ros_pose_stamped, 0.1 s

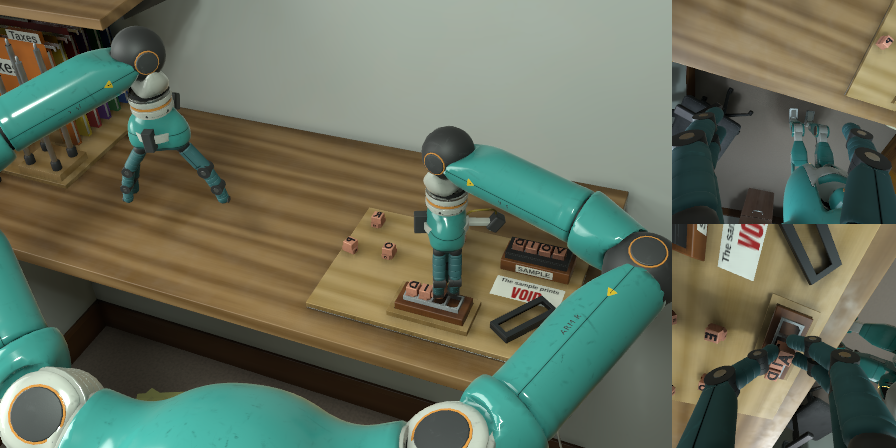R 491 -180 957, -4 3 -100, -98 -18 3, 10, tips 0 -14 145, 12 11 146, -12 15 147. L 490 224 1106, 0 0 -100, 0 -100 0, 126, tips 0 75 145, 12 -74 147, -12 -74 147. Camera -449 -288 1867, 74 21 -64, 20 -98 -9
right_pose: {position: {x: 0.4905, y: -0.1795, z: 0.9574}, orientation: {x: 0.769, y: -0.639, z: -0.025, w: 0.002}}
right_gripper: {position: 0.0099}
right_thumb: {thumb_x: 0.0000, thumb_y: -0.0142, thumb_z: 0.1455}
right_index: {index_x: 0.0115, index_y: 0.0107, index_z: 0.1457}
right_middle: {middle_x: -0.0115, middle_y: 0.0148, middle_z: 0.1467}
left_pose: {position: {x: 0.4895, y: 0.2238, z: 1.1060}, orientation: {x: 1.000, y: 0.000, z: 0.001, w: 0.000}}
left_gripper: {position: 0.1261}
left_thumb: {thumb_x: 0.0000, thumb_y: 0.0751, thumb_z: 0.1454}
left_index: {index_x: 0.0115, index_y: -0.0740, index_z: 0.1466}
left_middle: {middle_x: -0.0115, middle_y: -0.0740, middle_z: 0.1466}

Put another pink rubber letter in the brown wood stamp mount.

right_pose: {position: {x: 0.4907, y: -0.1795, z: 0.9499}, orientation: {x: 0.770, y: -0.637, z: -0.024, w: -0.001}}
right_gripper: {position: 0.0000}
right_thumb: {thumb_x: 0.0000, thumb_y: -0.0100, thumb_z: 0.1439}
right_index: {index_x: 0.0115, index_y: 0.0104, index_z: 0.1458}
right_middle: {middle_x: -0.0115, middle_y: 0.0091, middle_z: 0.1450}
left_pose: {position: {x: 0.4897, y: 0.2241, z: 1.1059}, orientation: {x: 1.000, y: 0.001, z: 0.000, w: 0.000}}
